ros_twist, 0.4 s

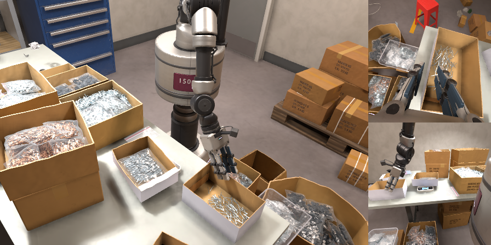R 644 132 854, 38 39 -84, 72 -69 0, 36. Camera 1356 -57 1623, -79 3 -62, 0 100 5

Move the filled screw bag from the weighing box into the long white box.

twist: {linear: {x: 0.005, y: 0.003, z: -0.058}, angular: {x: 0.00, y: 0.00, z: 0.00}}
gripper: {position: 0.036}
